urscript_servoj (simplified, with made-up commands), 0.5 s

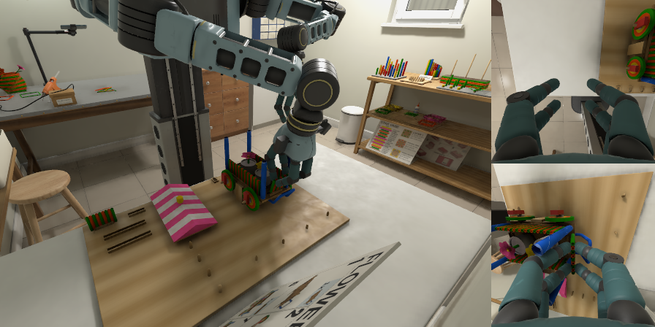R joints 78 0 -102 44 -79 84 -136, 504 -16 121, -27 0 -96, 96 -1 -27, 1, tips 19 -9 131, 19 9 131, -19 9 131, -19 -9 131. L joints 61 69 -88 142 -125 80 -15, 325 200 161, 17 -1 -99, -1 -100 1, 38, tips 19 27 131, 19 -27 131, -19 -27 131, -19 27 131. Torso joints 798. Base. Camera 829 -360 429, -69 51 -51, 59 80 0
right: servoj([1.3626, -0.0070, -1.7821, 0.7696, -1.3739, 1.4619, -2.3759])
right: rq_move(252)
right: set_thumb([0.019, -0.009, 0.131])
right: set_index([0.019, 0.009, 0.131])
right: set_middle([-0.019, 0.009, 0.131])
right: set_ring([-0.019, -0.009, 0.131])
left: servoj([1.0705, 1.2129, -1.5324, 2.4854, -2.1879, 1.3995, -0.2608])
left: rq_move(169)
left: set_thumb([0.019, 0.027, 0.131])
left: set_index([0.019, -0.027, 0.131])
left: set_middle([-0.019, -0.027, 0.131])
left: set_ring([-0.019, 0.027, 0.131])
set_torso([0.798])
set_base([0.000, 0.000, 0.0000])

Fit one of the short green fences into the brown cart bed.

right: servoj([1.3579, -0.0031, -1.7849, 0.7750, -1.3789, 1.4524, -2.3745])
right: rq_move(255)
right: set_thumb([0.019, -0.001, 0.128])
right: set_index([0.019, -0.004, 0.125])
right: set_middle([-0.019, -0.003, 0.126])
right: set_ring([-0.019, 0.003, 0.125])
left: set_thumb([0.019, 0.026, 0.131])
left: set_middle([-0.019, -0.026, 0.131])
set_base([0.000, 0.000, -0.0001])
